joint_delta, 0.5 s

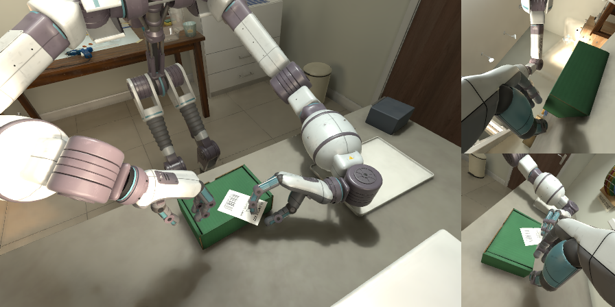R joints 79 60 -54 102 99 -69 -46, 673 -264 933, 0 0 -100, 20 98 0, 30, tips 21 33 153, 30 84 155, 6 83 154. L joints 75 13 -46 52 -52 93 57, 740 -87 858, -10 -83 -56, 64 37 -67, 37, tips 21 -29 153, 30 -87 155, 6 -87 155. Torso joints 455. Base. Camera 1005 -344 1420, -61 39 -69, 58 82 -5

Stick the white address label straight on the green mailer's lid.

R500500500500500500500501t500500500i500500500m500500500 L467509510566486472525501t500500500m500500500 B500500500
